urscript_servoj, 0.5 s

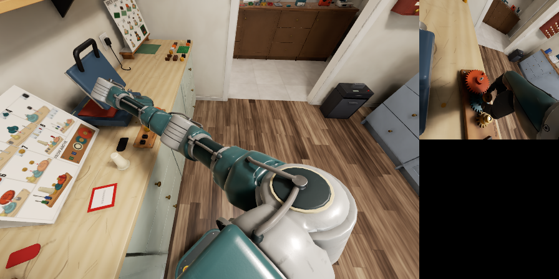R joints 64 3 -34 42 -6 -106 94, 706 -176 68, -1 0 -100, 12 -99 0, 13, tips 16 28 124, 15 68 126, 7 45 63, -10 43 56, -22 42 51. Torso joints 680. Base. Camera 111 -51 573, 45 -40 -80, -66 -75 0
servoj([1.1239, 0.0502, -0.5900, 0.7292, -0.0977, -1.8477, 1.6465])
rq_move(220)
set_thumb([0.016, 0.028, 0.124])
set_index([0.015, 0.068, 0.126])
set_middle([0.007, 0.045, 0.063])
set_ring([-0.010, 0.043, 0.056])
set_little([-0.022, 0.042, 0.051])
set_torso([0.680])
set_base([0.000, 0.000, 0.0000])

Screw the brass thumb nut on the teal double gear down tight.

servoj([0.9200, 0.3351, -0.6398, 1.2693, 0.1921, -1.5468, 0.9574])
rq_move(211)
set_thumb([0.016, 0.025, 0.124])
set_index([0.015, 0.069, 0.125])
set_middle([0.007, 0.044, 0.069])
set_ring([-0.010, 0.041, 0.062])
set_little([-0.022, 0.040, 0.056])
set_base([0.000, 0.000, -0.0004])
